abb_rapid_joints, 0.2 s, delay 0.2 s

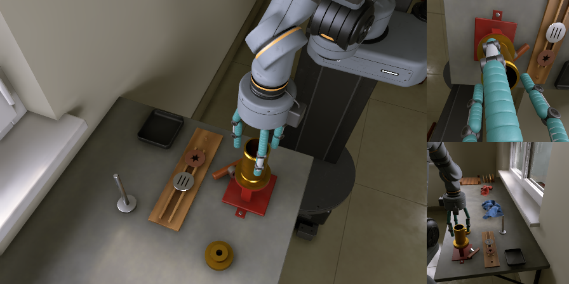R joints 16 2 13 128 -11 45 -80, 473 -125 169, 0 0 -100, 77 -64 0, 79. Torso joints 715. Base. Camera 929 -48 826, -55 -21 -81, -37 93 1
MoveAbsJ [15.6,2.2,13.3,127.8,-11.3,44.9,-80.2], vmax, fine, tool0;
g_MoveTo 78.7;
Set_torso [714.8];
Set_base [0.0,0.0,0.0];

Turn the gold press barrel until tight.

MoveAbsJ [15.6,2.2,13.3,127.9,-11.3,44.9,-80.2], vmax, fine, tool0;
g_MoveTo 43.7;
Set_base [-0.2,0.0,0.0];
